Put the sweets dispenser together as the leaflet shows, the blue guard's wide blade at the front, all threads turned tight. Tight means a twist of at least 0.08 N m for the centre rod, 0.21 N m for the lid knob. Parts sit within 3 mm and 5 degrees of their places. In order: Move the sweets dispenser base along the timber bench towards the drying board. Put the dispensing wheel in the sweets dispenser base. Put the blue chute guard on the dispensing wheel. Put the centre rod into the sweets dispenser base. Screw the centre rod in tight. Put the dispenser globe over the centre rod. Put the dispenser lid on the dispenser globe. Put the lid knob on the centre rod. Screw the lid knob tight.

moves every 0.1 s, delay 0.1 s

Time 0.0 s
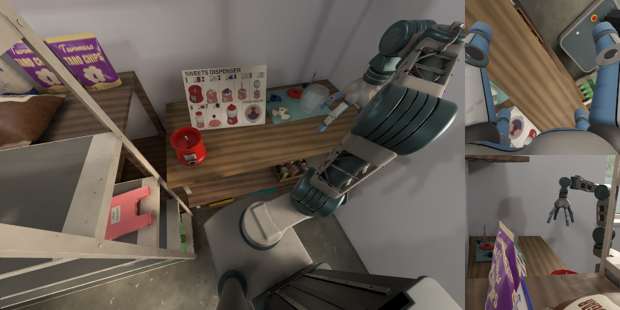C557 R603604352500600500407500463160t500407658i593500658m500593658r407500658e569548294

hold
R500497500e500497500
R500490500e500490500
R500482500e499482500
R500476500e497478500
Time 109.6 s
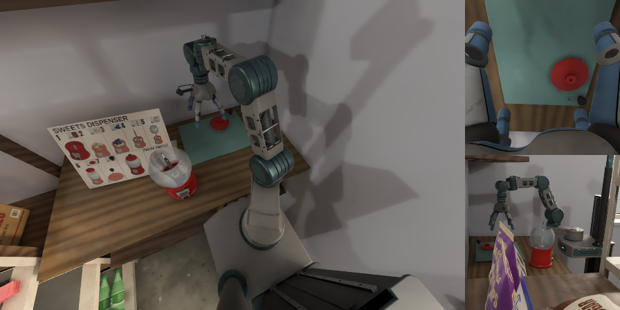C557 R471631398500600498537501593160t500406657i593500657m500593657r407500658e512557341

R519540550
R516532543502499500500
R511523532
R506512520
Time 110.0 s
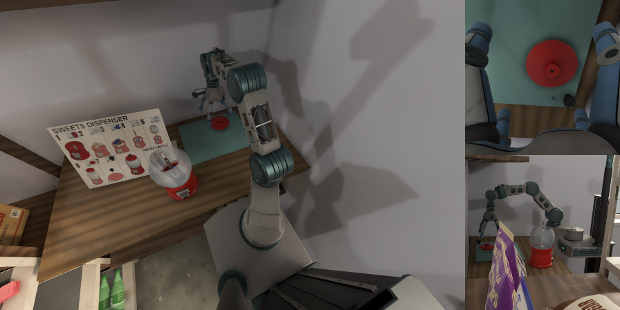C557 R480648418500600498534501594160t500406657i593500657m500593657r407500658e511568356

R502505509
hold
R499500499
hold
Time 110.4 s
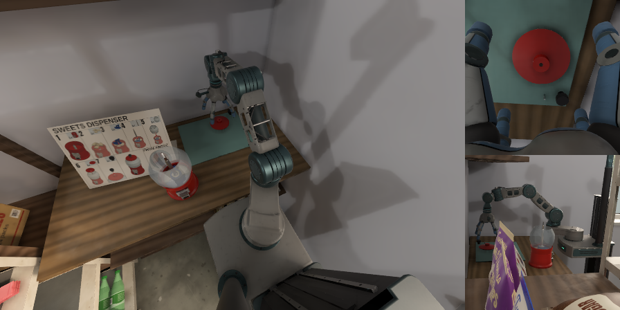C557 R482651424500600500533500594160t500406657i593500657m500593657r407500658e510572359

hold
hold
R499500500
hold
hold
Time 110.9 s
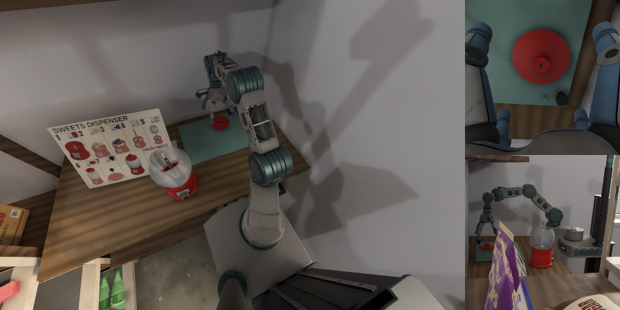C557 R481651424500600500534500594160t500406657i593500657m500593657r407500658e510572359

hold
R500507498t500512500i488500500m500488500r511500500
R500513497r512500500
R501516498t500511500i489500500m500489500r510500500
R501516498t500511499i489500499m500489499r510500499
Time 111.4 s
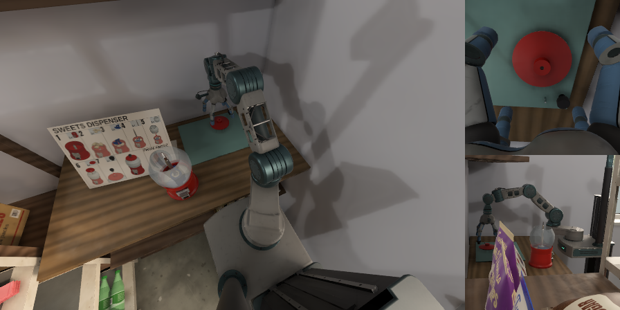C557 R481654423500600500533500594149t500416658i584500658m500584658r415500658e510572359

R500517499t500511500i489500500m500489500r510500499
R500516500t500512500i489500500m500489500r510500500
R500515500t500512500i488500500m500488500r511500500
R500513500500500501500t500512500i488500500m500489500r511500500
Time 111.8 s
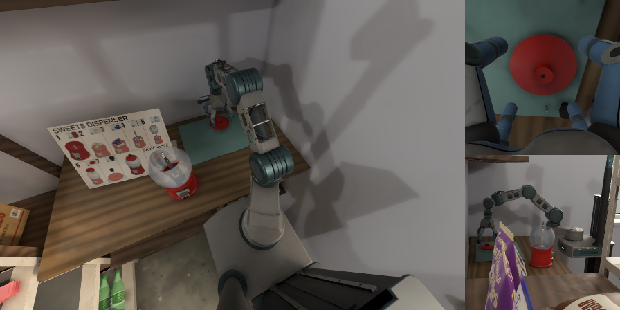C557 R482661423500600500534500594123t500430658i572500658m500572658r427500658e510574360

R500512500t500512500i489500500m500489500r511500500
R501510500t500512500i488500500m500488500r511500500
R500506500t500512500i488500500m500488500r511500500
Rt500512500i488500500m500488500r512500500
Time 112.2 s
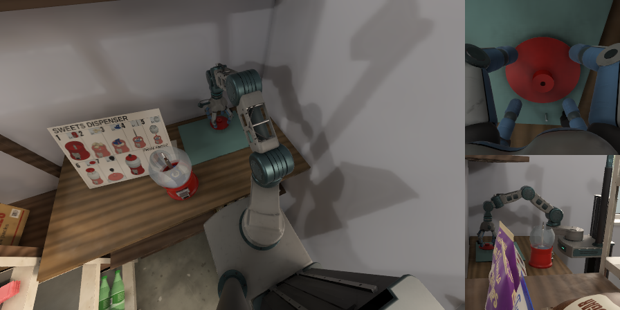C557 R482666423500600500534500594094t500445658i558500658m500558658r440500658e510575361

Rt500512500i488500500m500488500r512500500
Rt500505500i488500500m500488500r512500500
Rt500505500i494500500m500494500r512500500
Rt500503500i494500500m500494500r506500500
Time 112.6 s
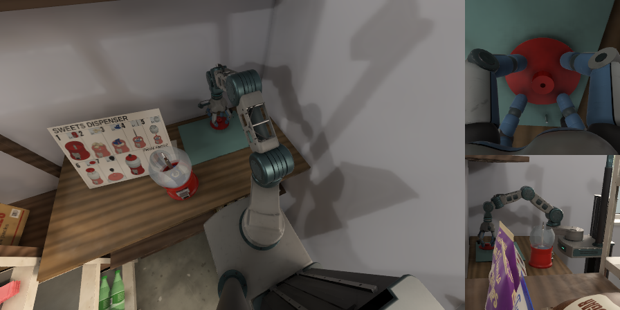C557 R481667423500600500534500594065t500459658i544500658m500544658r454500658e509576362

Rt500501499i498500499m500497499r502500499
Rt500502500i498500500m500498500r502500500
Rt500505500i495500500m500495500r506500500
Rt500504500m500495500r505500500
Rt500505500i495500500m500495500r506500500
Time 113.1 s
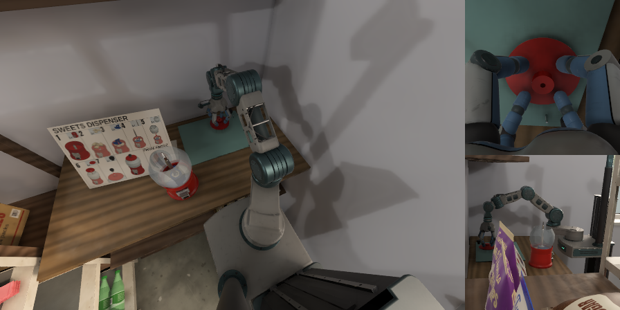C557 R481667423500600500534500594055t500463657i538500658m500538658r462500658e509576362

Rt500505500i495500500m500495500r506500500
Ri495500500m500495500r505500500
Rt500505500i495500500m500495500r506500500
Rt500505500i495500500m500495500r506500500
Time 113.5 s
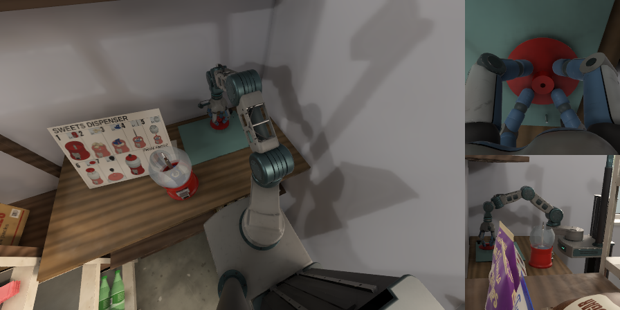C557 R481667423500600500534500594043t500470657i532500658m500531658r469500658e509576362

Rt500505500i495500500m500495500r505500500
Rt500505500i495500500m500495500r506500500
Rt500505500i495500500m500495500r506500500
Rt500505500i495500500m500499500r501500500
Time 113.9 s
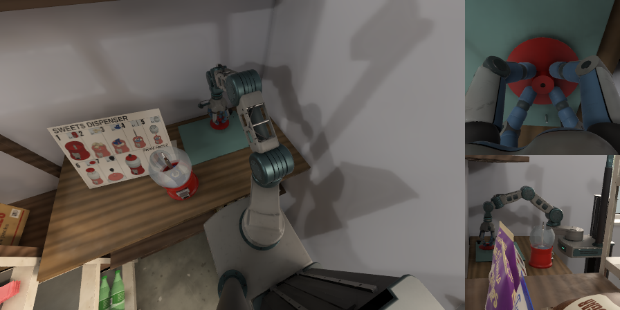C557 R481667423500600500534500594031t500476657i526500658m500526658r475500658e510576362

Rt500501500i495500500
Rt500503498i494500497m500492497r509500496
Rt500507496i488500494m500485493r516500493
Rt500508496m500484493r516500493
R500493500i488500494m500486494
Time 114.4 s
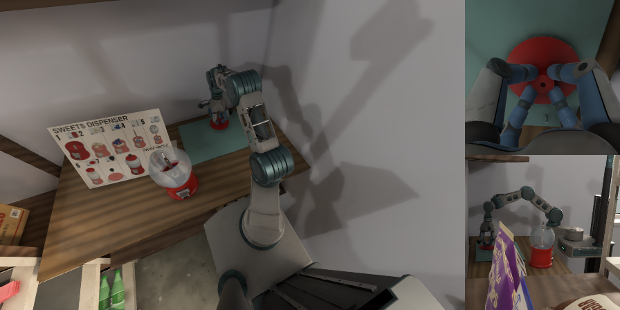C557 R481667423500600500534500594026t500479657i522500657m500524657r477500658e509576362

R500484499
R497472492
R493462481i488500494
R487457467t500509496i486500493m500484493r517500492
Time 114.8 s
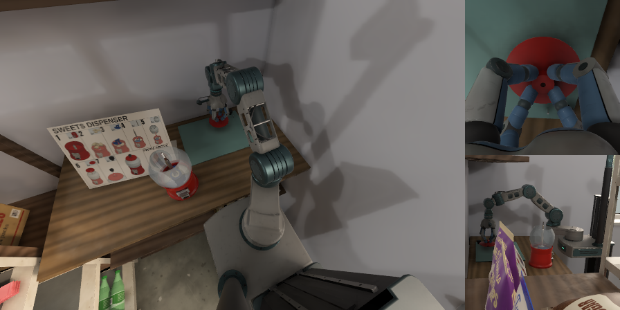C557 R480659420499600500534500594026t500479657i522500657m500524657r477500658e510573359

R483456457t500510496i484500492m500482492r519500491
R481458451t500510495i483500492m499481491r520500490
R480460449
R480461447
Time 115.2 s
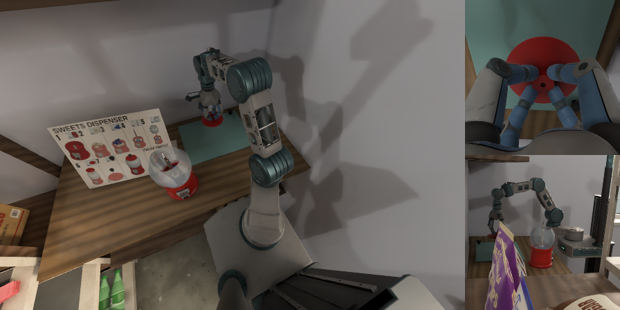C557 R473641402499600501534500594025t500479656i522500657m500524657r478500658e511560345

R480461447m499481491e508484467
R479461447e507487471
R480462448e505489473
R479462447e503491475
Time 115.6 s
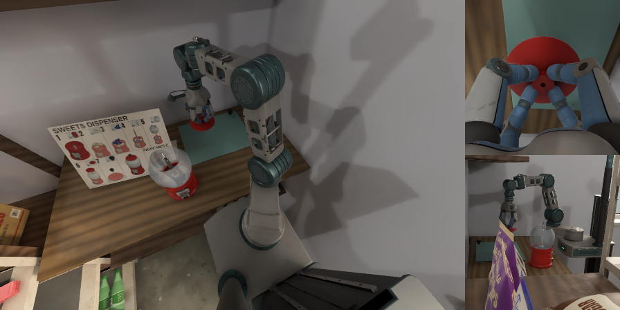C557 R464624380499600501534500594025t500479656i522500657m500524657r478500658e514552330

R479462447499500499500e502493478
R479461447e500494482
R479462448
R478463447
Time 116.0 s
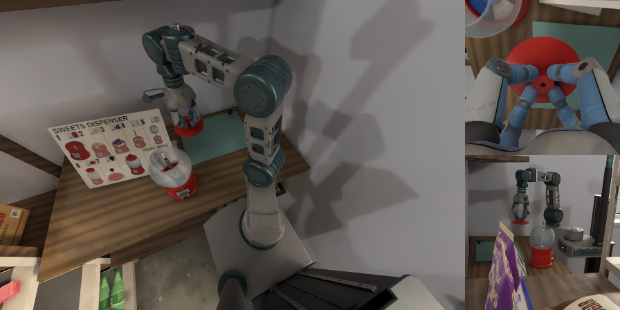C557 R455608358500600500533500594025t500479656i522500657m500524657r478500658e516549320

R478464446
R478467447
R479472448
R482485454
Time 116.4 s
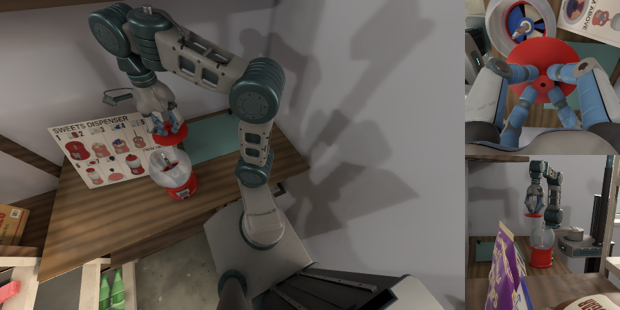C557 R445594336500600500534500594025t500479656i522500657m500524657r478500658e512548315

R486499464
R491511478
R495519489
R499516496i483501492m499481491
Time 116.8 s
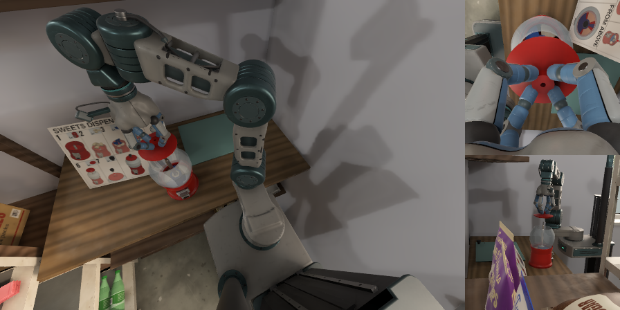C557 R440595322500600500534500594025t500479656i522500657m500524657r478500658e509548312

Ri483501492m499481491
R500500500i483501491m499481491r520501490
Ri483501491m499481491r520501490
Ri483501492m499481491r520501490
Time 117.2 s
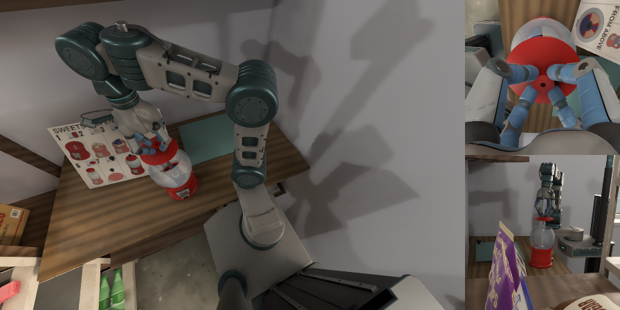C557 R439598322500600500534500594025t500479656i522500657m500524657r478500658e509548312

R501502500i483501492m498481491r520501490
R501505501i483501492m498481491r520501490
R500508501i483501492m498481491r520501490
R500511501i483501492m498481491r520501490
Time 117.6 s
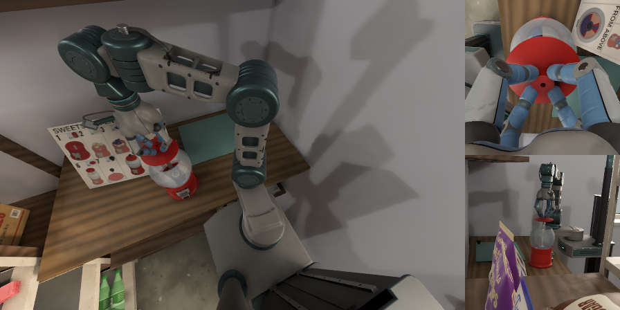C557 R440599322500600500534500594025t500479656i522500657m500524657r478500658e510548312

R500513500t500509496i483501492m498481491r520501490
R501514500i483501492m498481491r520501490
R501514500i483501492m498481491r520501490
R500513500i483501492m498481491r520501490
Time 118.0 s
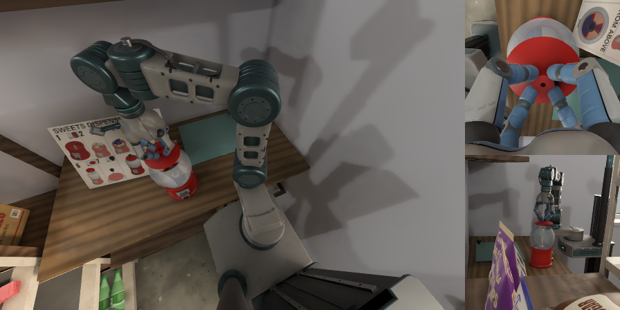C557 R440605322500600500534500594025t500479656i522500657m500524657r478500658e510548312

R500512500i483501492m498481491r520501490
R500510500i483501492m498481491r520501490
R500508500i483501492m498481491r520501490
R500506500i483501492m498481491r520501490
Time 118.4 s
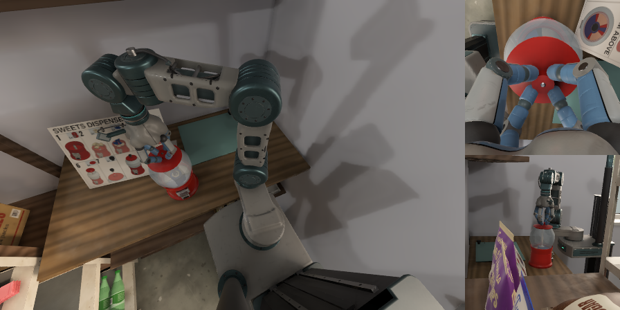C557 R440610322500600500534500594025t500479656i522500657m500524657r478500658e511548312

R500504500i483501492m498481491r520501490
Ri483501492m498481491r520501490
Ri483501492m498481491r520501491
Ri483501492m498481491r520501491
Ri484501493m498483492r518501492
Rt500504499i493501497m499492497r508501497
Rt500499500i501500500m500501500r499500500
Rt500497500i503500500m500503500r497500500
Rt500496500i504500500m500504500r496500500
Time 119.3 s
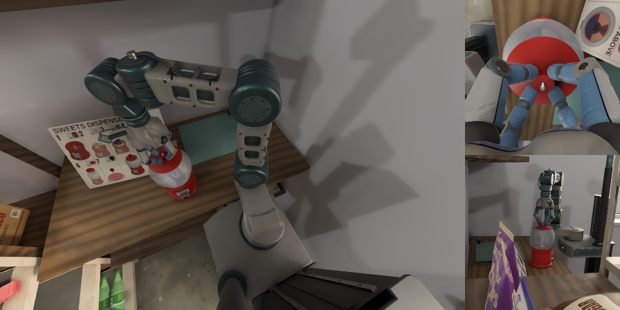C557 R439612322500600500534500594028t500478657i524500657m500525658r476500658e511548312

Rt500487500i513500499m500513499r486500499
Rt500488500i512500500m500511500r485500499
Rt500491500m500507500r490500499
Rr497500500
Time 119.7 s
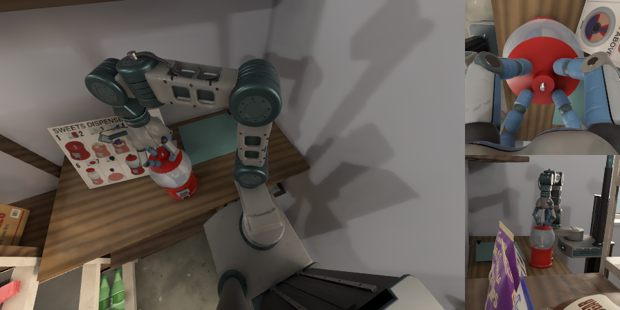C557 R440612322500600500534500594051t500466657i535500657m500536657r464500657e511548312

Ri501500500
hold
R500495500r501500500
R500489500
R501479500500499500500
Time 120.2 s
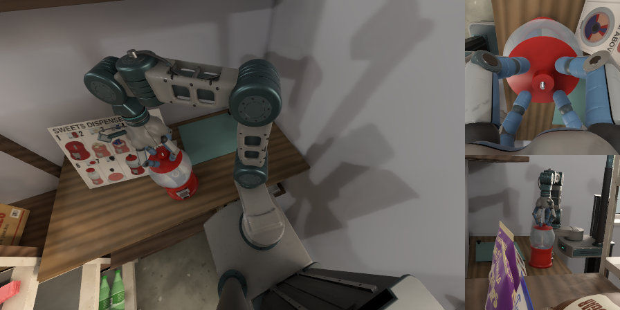C557 R439610322500600500534500594054t500464657i537500657m500536657r463500657e511548312

R501471502
R505473511500497500500
R510481522500494500500
R518493539500490500500
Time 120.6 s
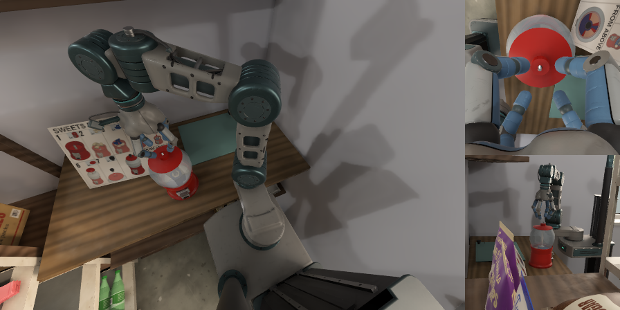C557 R441600325500600500530500595054t500464657i537500657m500536657r463500657e511547312

R524504553500486499500
R526514559500482499500
R527519560500480500500
R527523560500478501500
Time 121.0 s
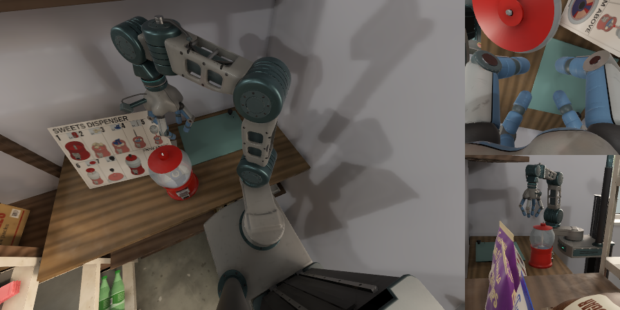C557 R451603347501600500508500600054t500464657i537500657m500536657r463500657e515548315

R527524560500476501500e503503515
R526526559501475500500
R525528557501474500500
R526529557501474500500
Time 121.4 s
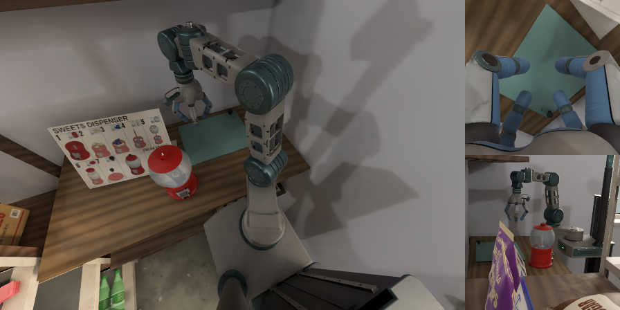C557 R463614372500600499472501596054t500464657i537500657m500537657r463500657e517549323

R525531558501474500500
R524532556501474500500
R524533556501474500500
R525533556502475500500
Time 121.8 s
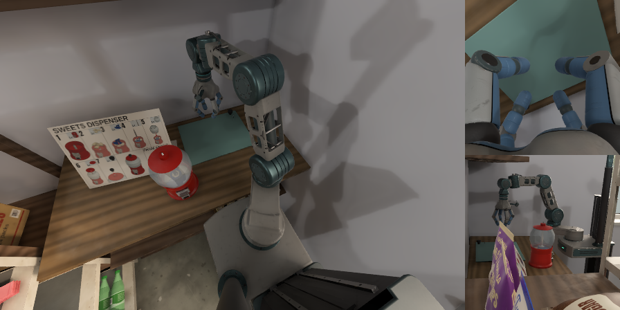C557 R475627396500600498438501578054t500464657i537500657m500536657r463500657e516554336

R524533556502477500500
R523532556501479500500
R523532557501480500500
R523531556501482500500
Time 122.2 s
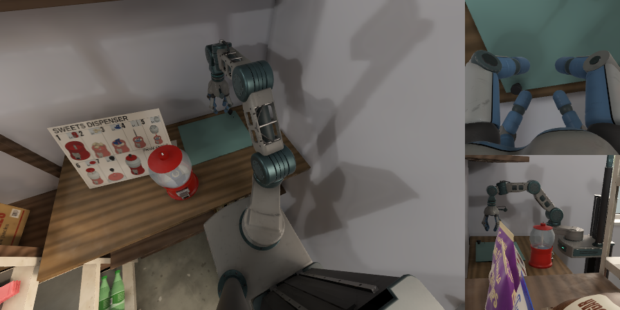C557 R487641420500600499415501553054t500464657i537500657m500536657r463500657e515565353

R522529553502486500500
R517522544502491500500
R511515532
R505508518501499500500
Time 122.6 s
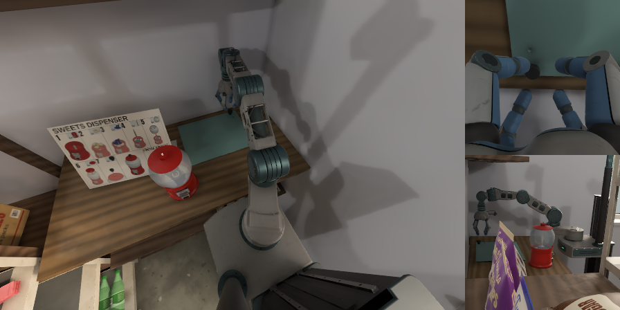C557 R497652440500600499407500536054t500464657i537500657m500536657r463500657e514584369

hold
hold
R498499500
hold
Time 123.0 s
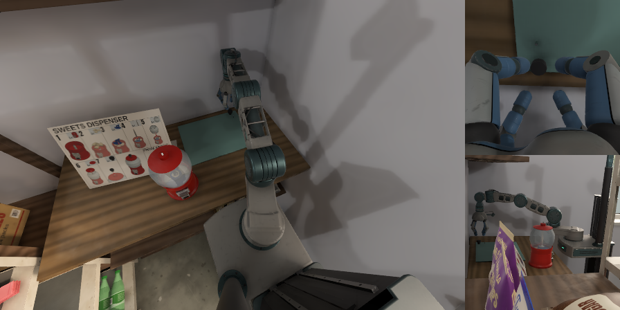C557 R497654444500600500407500536054t500464657i537500657m500536657r463500657e513590373

hold
R502506502
R505515505
R505523505
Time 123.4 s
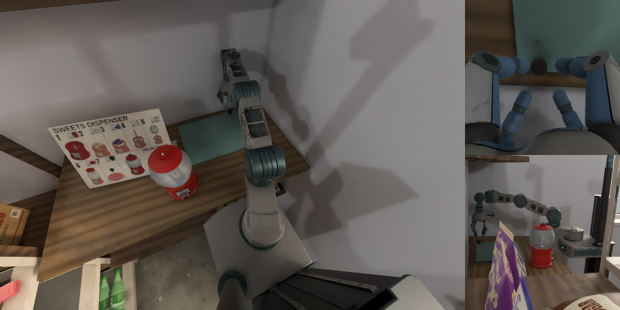C557 R498655444500600500407500536054t500464657i537500657m500536657r463500657e513591374

R502527502
R500523500
R500516500
R500512500
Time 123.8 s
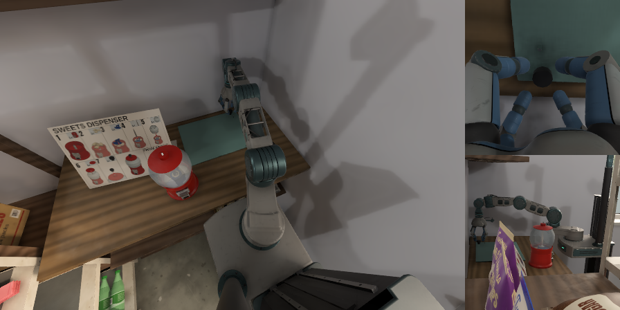C557 R499665445500600500407500536054t500464657i537500657m500536657r463500657e514594375

R500510500
R500506500
hold
hold
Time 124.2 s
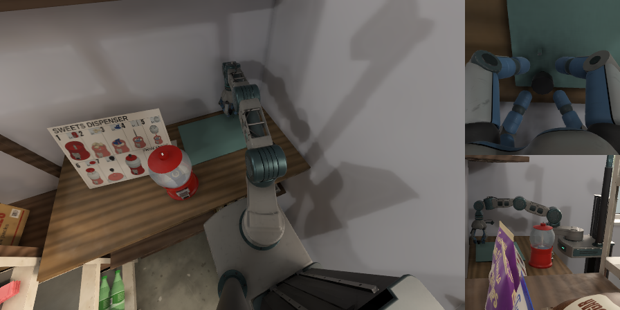C557 R499669445500600500407500536054t500464657i537500657m500536657r463500657e514595375

hold
Rt500501500i498500500m500498500r502500500
Rt500504500i496500500m500495500r504500500
Ri496500500r504500500
Rt500504500i496500500m500495500r504500500
Rt500504500i496500500m500495500r504500500
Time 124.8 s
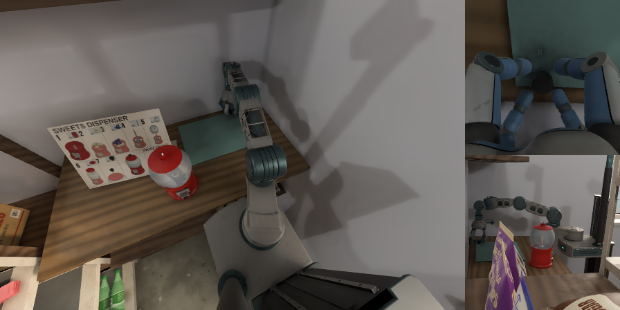C557 R499669445500600500407500536046t500467657i533500657m500532657r467500657e514595375

Rt500504500i496500500m500495500r504500500
Rt500504500i496500500m500495500r504500500
Rt500504500i496500500m500495500r504500500
Rt500504500i496500500m500495500r504500500
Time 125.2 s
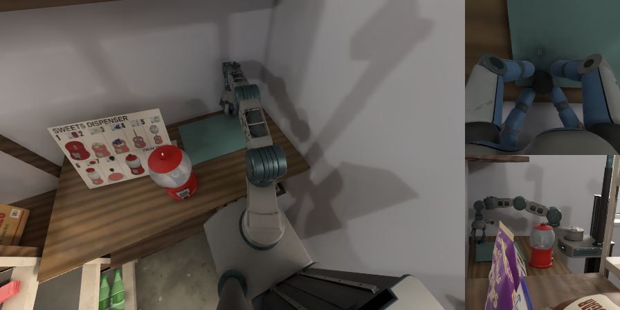C557 R499669445500600500407500536035t500472657i529500657m500527657r471500657e514595375

Rt500504500i496500500m500495500r504500500
Rt500504500i496500500m500495500r504500500
Rt500499500i496500500m500499500r504500500
Ri496500500r499500500
Ri498500500m500500499r499500500
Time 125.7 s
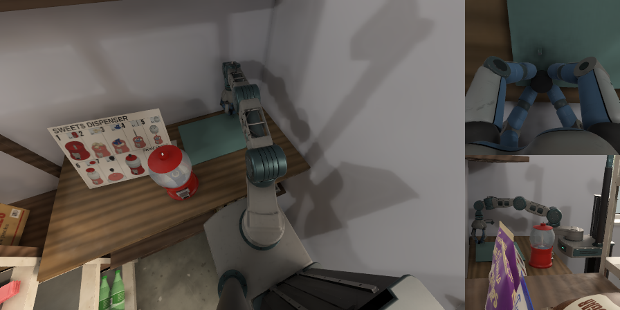C557 R499669445500600500407500536029t500475657i523500657m500523658r475500658e514595375

Rt500505498i494500497m500491496r507500497
Rt500510496i487500494m500484493r515500494
Rt500511496i486500493m500483493r516500493
R500494500
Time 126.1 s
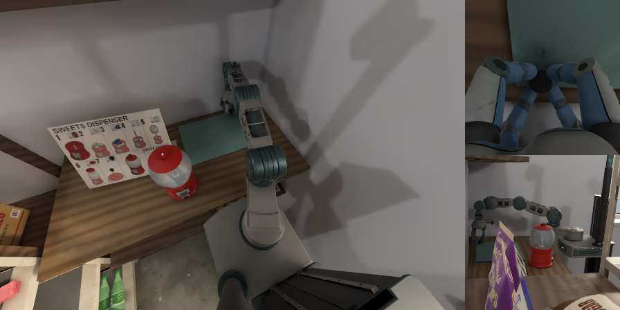C557 R499669445500600500407500536026t500476656i521500657m500521657r476500657e514595375

R500484499t500509497
R496474492501497500500e504483493
R491467481500493500500e504469485
R486463468500486500500e504457475
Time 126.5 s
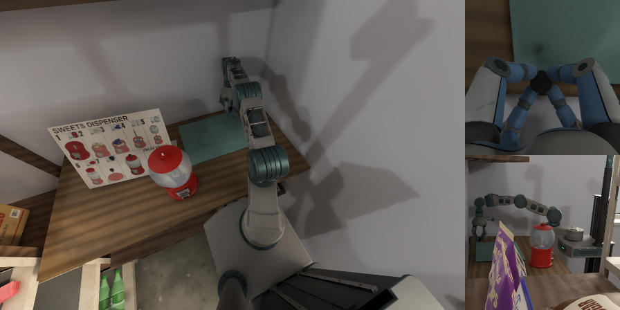C557 R498661443500600500406500533025t500476657i521500657m500521657r476500657e515592373

R480463456500478500500t500510496i486500493m500483492r516500493e505453467
R477465449500472500500t500512495i483500492m500481490r518500491e506458462
R477467447499468500500t500513494i481500490m500479489r520500490
R475470446499464499500m500478488r521500490
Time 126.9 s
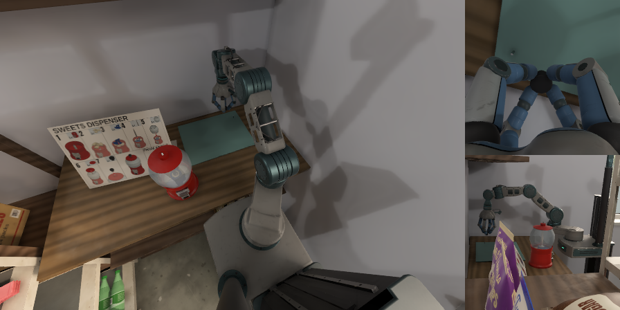C557 R489646424500600501400500500025t500477657i521500657m500521657r477500657e516573360

R475471446499461499500
R475471445499458500500
R475472446499457500500
R475472446499456500500
